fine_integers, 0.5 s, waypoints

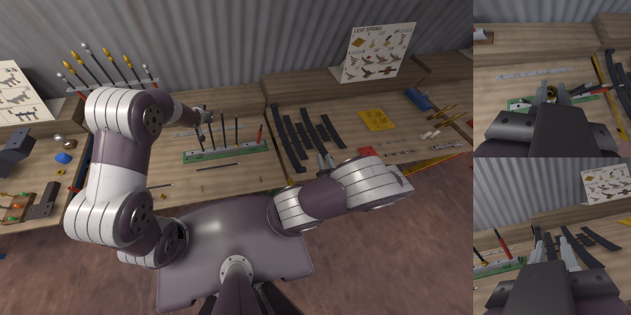R 293 -495 235, 99 -15 0, -15 -99 1, 32. L 560 17 349, 69 -23 -68, -32 -95 -1, 21. Base. Camera 6 -15 907, 48 -9 -87, -19 -98 0
29250,-49495,23480,21397,-1597,21377,3216,56016,1680,34863,27412,-4586,11890,2111,0,0,0

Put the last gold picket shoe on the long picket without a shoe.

29260,-49490,23481,21388,-1593,21384,3216,56088,1700,15242,27398,-4577,11908,94,-11,-12,1
